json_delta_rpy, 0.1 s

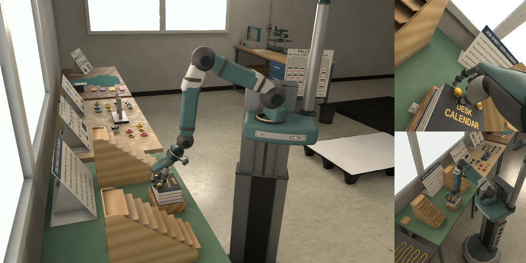R 232 -456 961, 0 0 -100, 32 -95 0, 7, tips 0 32 125, 30 64 126, 6 45 70. Base. Camera 1455 -83 1750, -91 -16 -38, -18 98 2

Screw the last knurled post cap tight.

{"arm": {"grip": 0.00, "thumb": {"thumb_x": 3.9, "thumb_y": 4.3, "thumb_z": -0.9}, "index": {"index_x": -3.3, "index_y": -5.4, "index_z": -1.9}}}
